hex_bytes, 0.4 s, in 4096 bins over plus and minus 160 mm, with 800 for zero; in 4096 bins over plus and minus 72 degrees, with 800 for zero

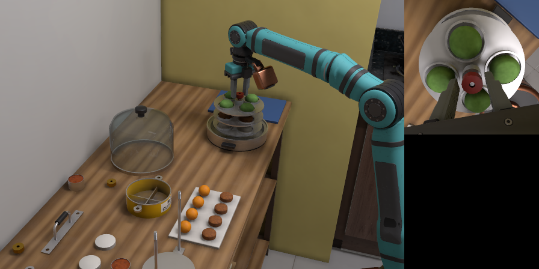R 159 839 1740, 0 100 0, 86 0 51, 40. Camera 1019, 1 50 86, 100 -3 0

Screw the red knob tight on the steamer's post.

7FF8078098007FE7FBCD0
